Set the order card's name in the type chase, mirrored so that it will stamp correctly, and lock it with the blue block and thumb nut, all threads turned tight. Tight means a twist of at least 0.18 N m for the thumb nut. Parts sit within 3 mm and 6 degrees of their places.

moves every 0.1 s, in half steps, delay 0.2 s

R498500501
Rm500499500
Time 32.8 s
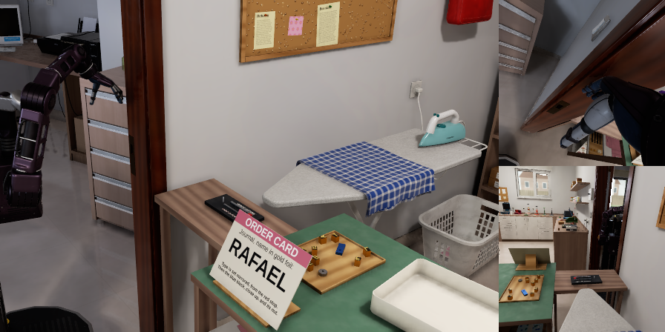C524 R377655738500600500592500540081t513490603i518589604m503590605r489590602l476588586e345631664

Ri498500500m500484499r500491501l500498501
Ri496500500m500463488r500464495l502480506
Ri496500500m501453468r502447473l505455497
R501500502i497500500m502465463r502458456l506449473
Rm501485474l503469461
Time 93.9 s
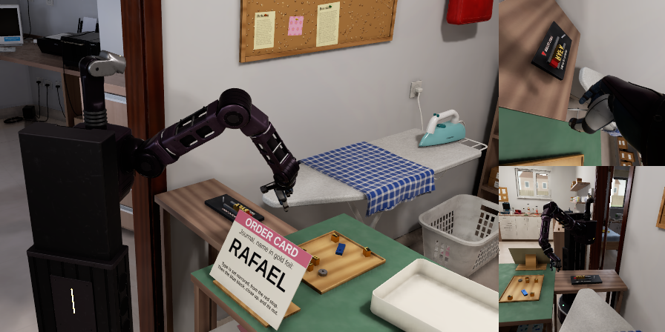C524 R538710649525597506486498599019t513517604i513561605m506537562r491534555l482533550e495616607

R526500461508566504500
R525500459508568504500
R523500459508568504500
R521502460507568506500
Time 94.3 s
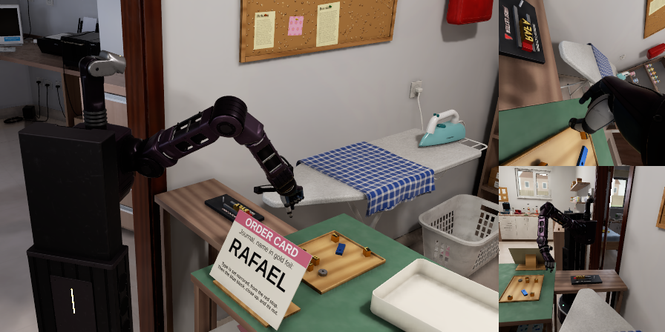C524 R544710641524597500532492594019t513517604i513561605m506537562r491534555l482533550e491619594

R519504459505566507500
R519504459503566508500
R518502461502568506500
R517502460500568506500
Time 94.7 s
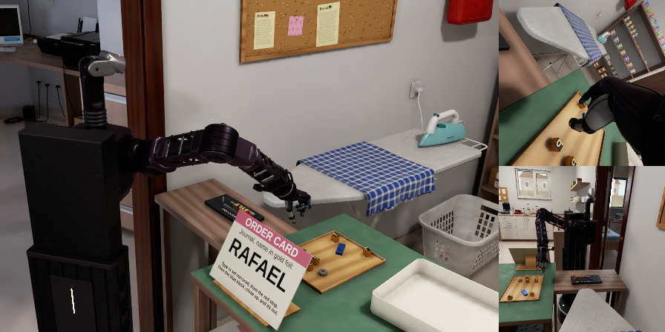C524 R548711632518598495570491570019t513517604i513561605m506537562r491534555l482533550e486634576

R517504460498568507500
R517506460496568508500
R515508460495568508500
R513508461493568509500
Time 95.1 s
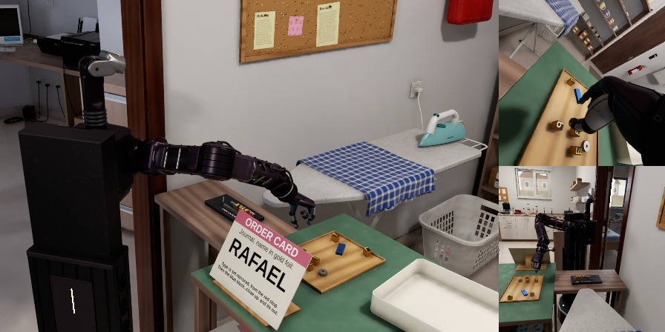C524 R551712624508599489595496531019t513517604i513561605m506537562r491534555l482533550e487640574

R511510460488568509500e532510529
R511512460486568509500
R509514460483566511500e540502545
R507516461481564511500e544486562
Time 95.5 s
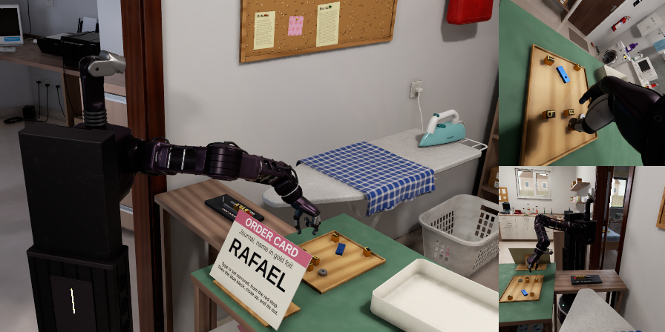C524 R553714615495598482599503486019t513517604i513561605m506537562r491534555l482533550e492642578

R505520462478562510500e547478576
R506524464477558508500e547486581
R505528466477554508500e544500580
R502532471479546508500e539516571
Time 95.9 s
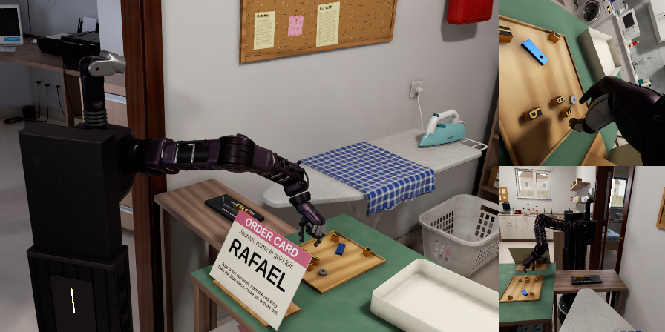C524 R554718607478594475584505445019t513517604i513561605m506537562r491534555l482533550e500639591

R501536478483534506500e532524558
R499540485488520502500e525526544
R498532494494508500500e517522530
R497518499
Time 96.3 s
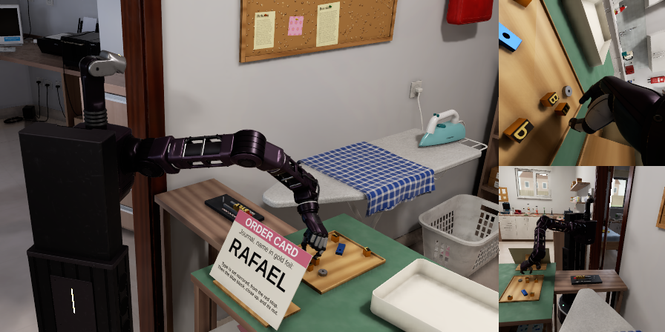C524 R554725602468590472567501426019t513517604i513561605m506537562r491534555l482533550e507642603

R496504501498500501500
hold
hold
hold
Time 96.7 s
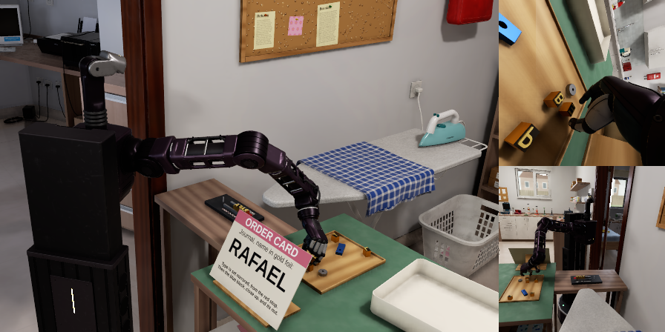C524 R554728602467590470566500425019t513517604i513561605m506537562r491534555l482533550e508644605

hold
R499498503
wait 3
R501508502502500499500
R501514504
R501518502e507510514
R500514500t500504500i500497500e508508516
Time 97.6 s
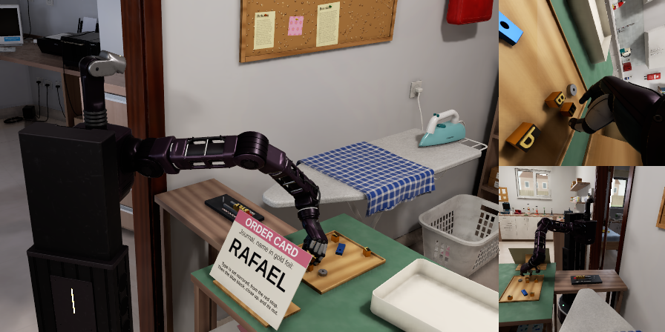C524 R555729602467590471566500425019t513517604i513561605m506537562r491534555l482533550e508645605

R498510501
R497506503t500504500i500497500
R498502501t500503500i500497500
Rt500503500i500497500
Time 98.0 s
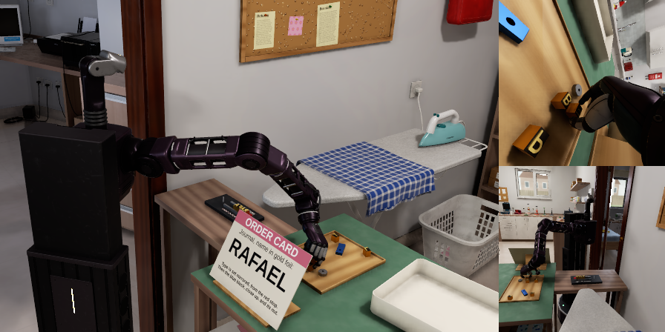C524 R555732602467590471566500425014t513521604i513558605m506537562r491534555l482533550e509646607

Rt500503500i500497500
Rt500503500i500497500
Rt500503500i500497500
Rt500499500i500501500
Rt500504499i500496499
R498488501500502500500t501510497i501491497m500500497r500500497l501501498
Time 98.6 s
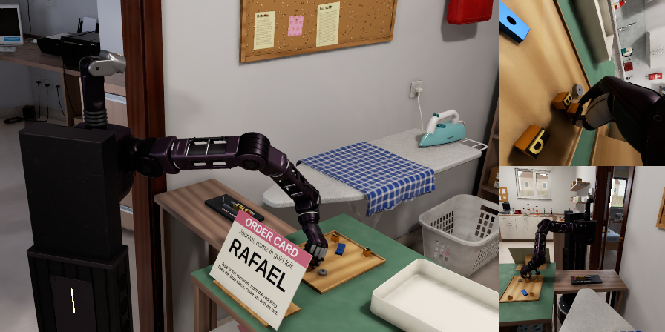C524 R555732602467590471566500425010t513524604i513555605m506537562r491534555l482533550e509646607

R498470501t501513496i502488496e495478504
R495442504500498500500i502489497e491452510
R490416512500494500500m500500497r500500498l500500498e482424520
R476402534500486500500i501489497r500500498e472404527
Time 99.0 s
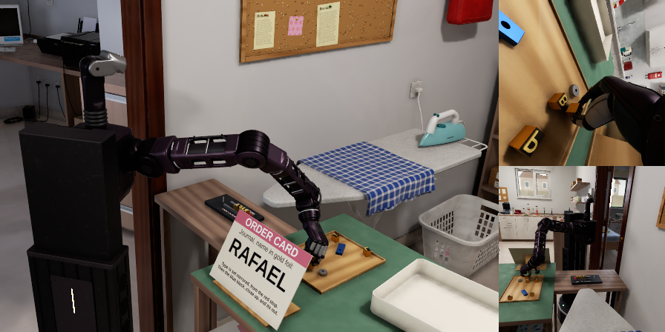C524 R555727602467590471566500425008t513525604i513554605m506537559r491534553l482533548e508641608

R459404562500472500500m500500497r500500498l500500498e462396535
R442418585500460500500m500500497r500500498l500500498e456406531
R431434600500452500500
R425450609500448500500m500500498r500501498l500501498
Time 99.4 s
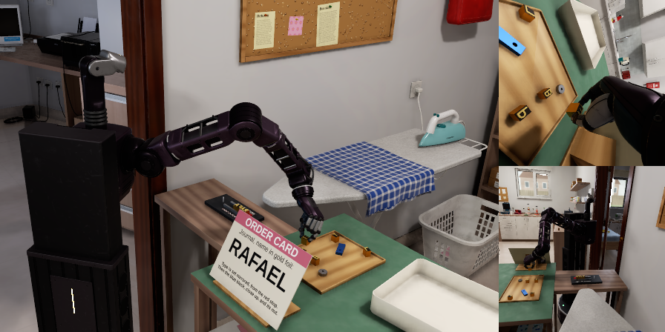C524 R548709612473590466578500437007t513526604i513554605m506537556r492534550l482533545e501621614

R424464611501446502500
R423476614501446502500
R421484615501444502500m500501499r500501498l500501499
R419490615500444500500
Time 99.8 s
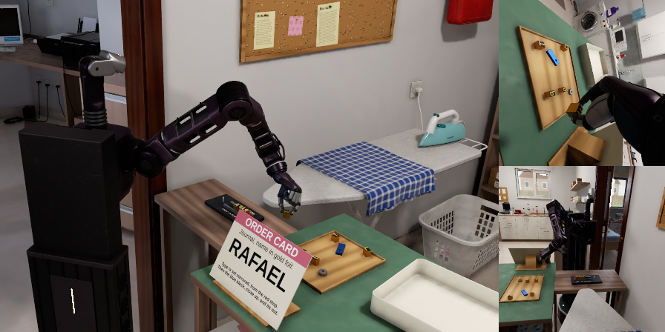C524 R534701633487590458595500469007t513526604i513554605m506537554r492535549l482534544e494612617

R419496615500444500500
R419504615500444500500e504498563
R420512613503444501500e499498577
R420520613503444501500e498504588
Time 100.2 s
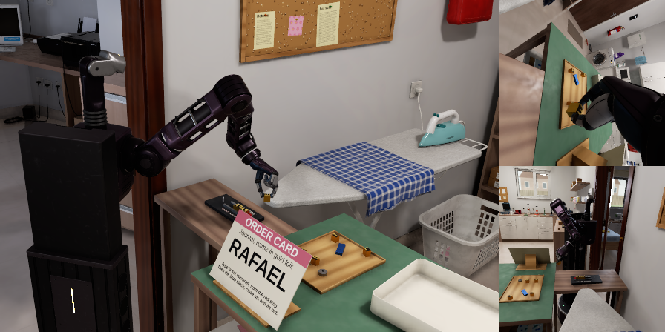C524 R519700654504589455600499506008t513526604i513554605m506538553r492536547l481535543e494610627

R422526612503446501500e500516592
R424538607503448501500e500526598
R432548598503452501500e496534599
R443556581503460501500e496540593
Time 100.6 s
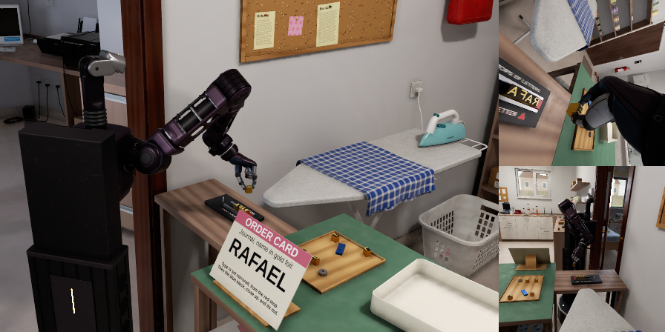C524 R505705676519589459591499542008t513526604i513554605m506538553r492536547l481535543e493612646

R455560563503468501500e496546582
R472558540503480501500e499546562
R485552523503488501500
R493536509
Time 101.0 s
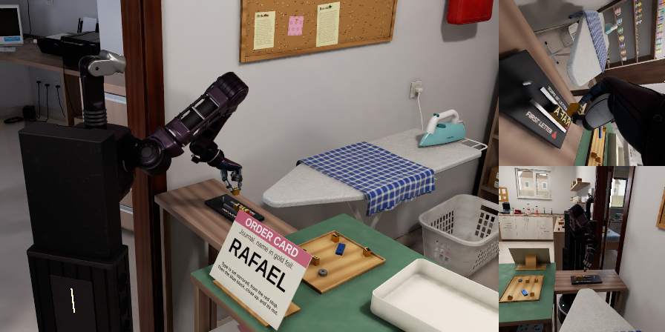C524 R496717689528589464579500561008t513526604i513554605m506538553r492536547l481535543e491620664

R497516503
hold
hold
Rt499510497i502488496r500501500
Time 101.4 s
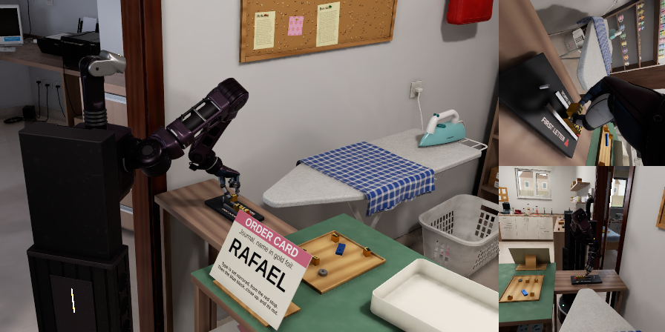C524 R495722690528590466578500563008t513526604i513554605m506538553r492536547l481535543e492624667

hold
hold
R497498499
Rt502511497
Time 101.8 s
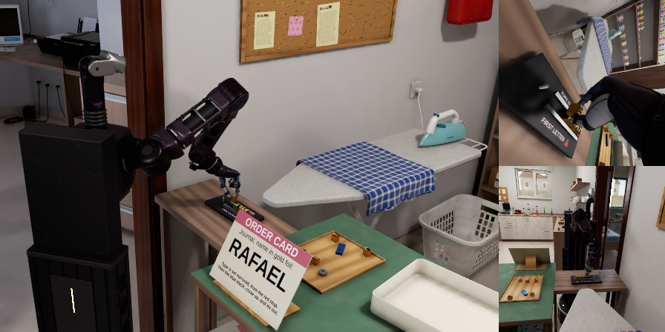C524 R495721690528590466578499563008t512525604i513554605m506538553r492536547l481535543e492624667

hold
hold
R497508499500502496500
R497518499504504492500
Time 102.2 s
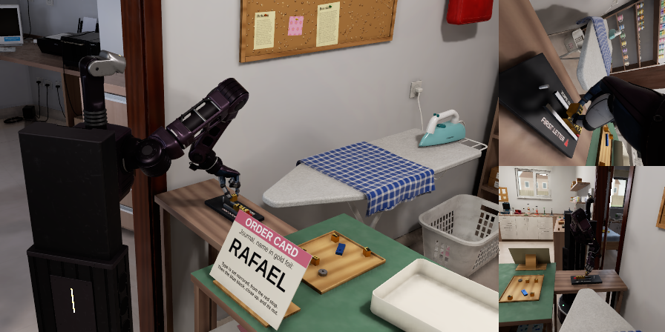C524 R495721690528590466578499563008t512525604i513554605m506538553r492536547l481535543e492624667

R498526501
R498524501
R498520501
R497516499
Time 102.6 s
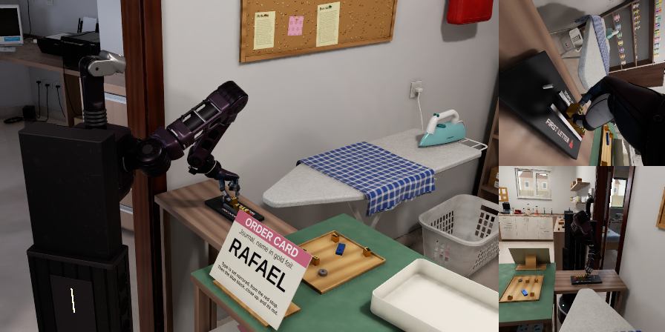C524 R495726690530589467579496561008t512525604i513554605m506538553r492536547l481535543e492629671

R497514499
R499512496
R500508496
R504504492
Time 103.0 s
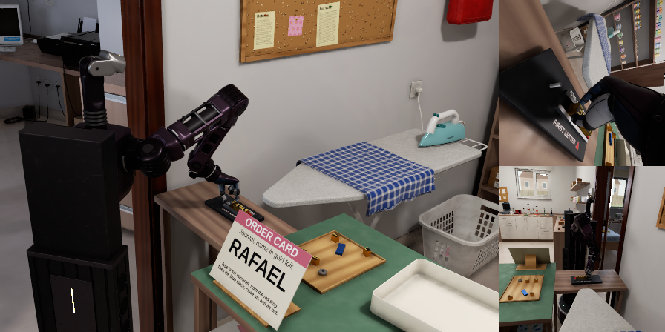C524 R495729690530589467579496561008t512525604i513554604m506538553r492536547l481535543e492632673

hold
hold
hold
Rt501508498i502491498
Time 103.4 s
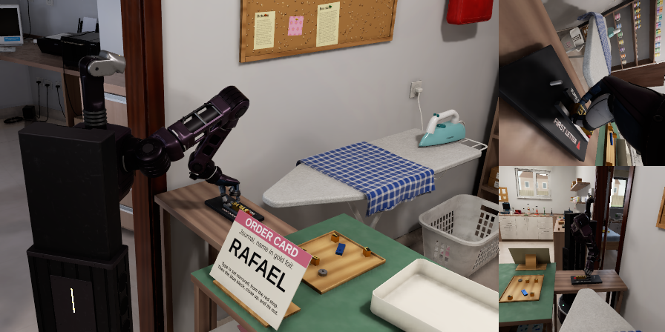C524 R496729689530589467579496561008t512525604i513554605m506538553r492536547l481535543e493632672

Rt500503499i500497499
Rt500499500i500501500
Rt500497500i500503500
Ri500502500
hold
R498496501t500496500i500503500m500499502r500500501l500500501
R497478499t500495500i500503500m500499505r500498503l501498502
R502458499501502497500i500503501m500499506r500497504l501498505
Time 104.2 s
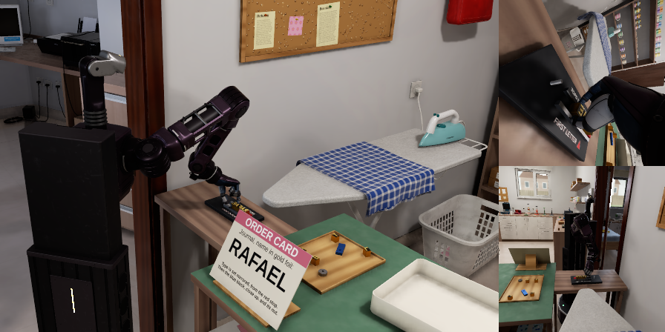C524 R496730689530589467579496561013t512522604i513557605m506538553r492536547l481535543e493632672

R528442494505508496500t501497501i500502501m500500505r500499504l500499503e506452453
R561440486508514493500m499500504r500500503l500500502e514454435
R594448478515522488500i500501500r500500502l500500501e528468419
R616460474518526485500m500500502r500500502l500500501e531486418
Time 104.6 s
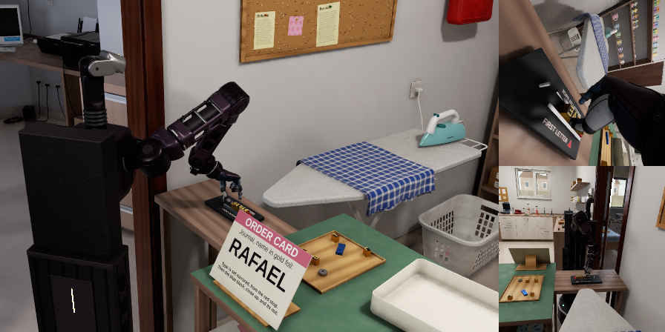C524 R499721689531590468581494559019t512517604i513561606m506536560r492534552l482533547e494624664

R627470470522530483500l500500501e533500422
R631476469522532483500r500500502l500500501e529508429
R630480465523534483500l500500501e528516436
R628484461525536482500l500500501e526522443
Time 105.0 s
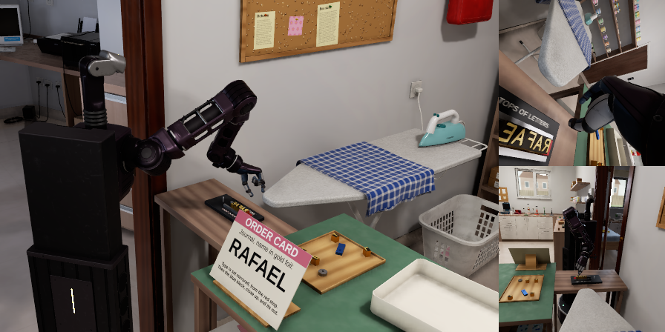C524 R522714684533590473589480542020t513517605i513562606m505536562r492534554l482533548e500623648

R629486457527536481500l501499502e526526448
R628488455530538483500e525532457
R629490450532540482500e523538459
R625492445534544481500e524546461
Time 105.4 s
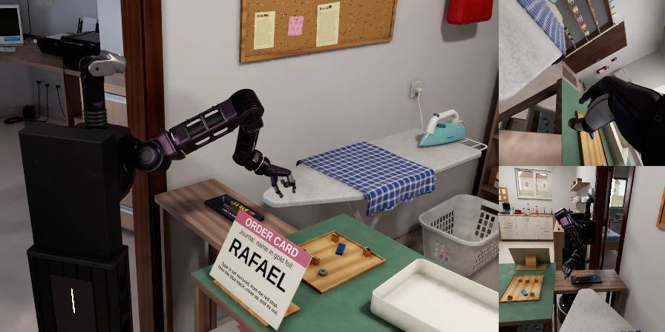C524 R548711676537591480593466515020t513517605i513562606m506536562r492534555l482533550e505627638

R620494438536546482500e523550464
R616496434539548484500e522554466
R607500426541550485500e520558467
R597502422542550487500e517560466
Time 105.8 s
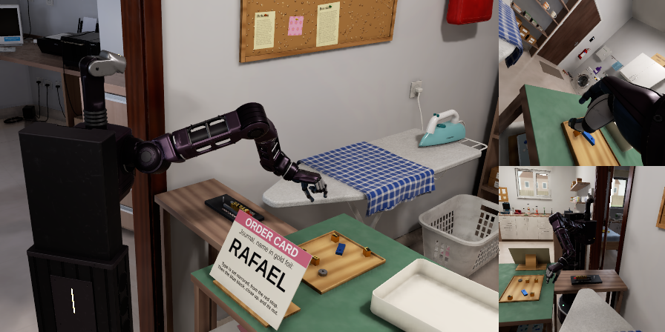C524 R573710666541590490588457478020t513517605i513562606m506536562r492534555l482532550e509636630

R583506418543550488500e513558467
R569510417543550488500
R555514413545550490500
R544520407546550492500
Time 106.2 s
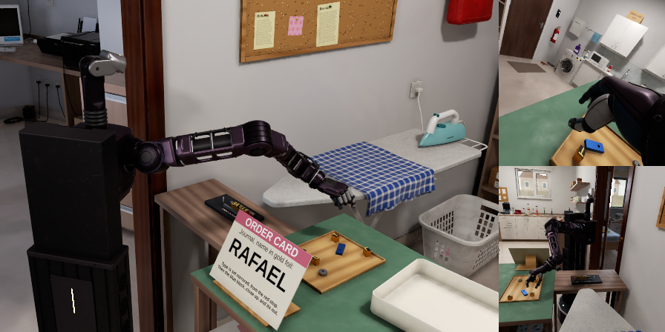C524 R591712651546589501571464440020t513517605i513562606m506536562r492534555l482532550e512647624

R528526409545546494500
R514534412541544495500
R504542424535538498500
R497548439529530498500
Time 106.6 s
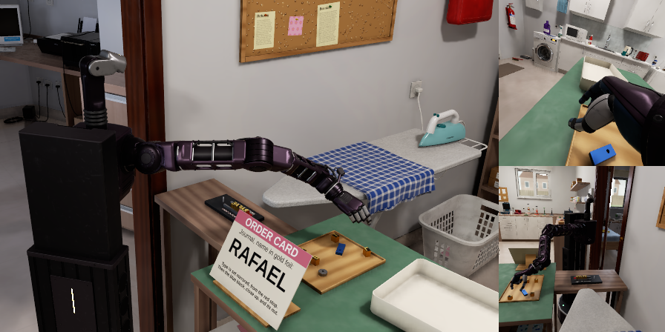C524 R600716634552585512545484412020t513517605i513562606m506536562r492534555l482532550e513655619

R494548462517518500500
R495542481508508499500
R495526493
hold
